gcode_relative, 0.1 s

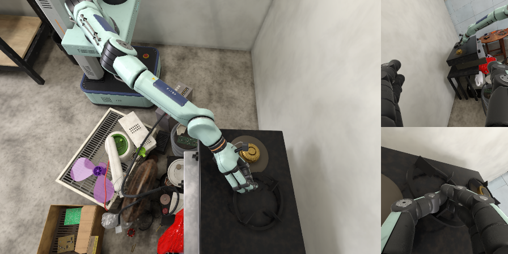R 768 -909 792, 68 -57 -47, -32 -80 50, 0, tips 0 -6 174, 15 2 175, -15 7 177. L 557 37 1011, 39 -92 -7, -86 -34 -38, 152, tips 0 92 177, 15 -91 178, -15 -91 178. Camera 533 -1012 1481, 2 41 -91, 100 5 5

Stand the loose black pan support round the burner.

T1 G91 G1 X-0.7 Y0.7 Z9.8
